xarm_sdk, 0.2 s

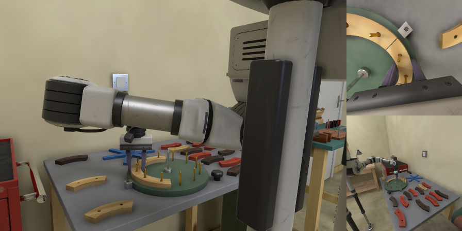R 692 34 36, 0 0 -100, 50 87 0, 37. Base. Camera -18 392 351, 80 -58 -15, -59 -81 3
arm.set_servo_cartesian([691.6, 33.8, 35.9, -179.8, -0.1, 150.1])
arm.set_gripper_position(286)
base.move(0.0, 0.0, 0.0)

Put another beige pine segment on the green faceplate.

arm.set_servo_cartesian([692.4, 34.8, 34.9, -180.2, -0.4, 150.1])
arm.set_gripper_position(386)
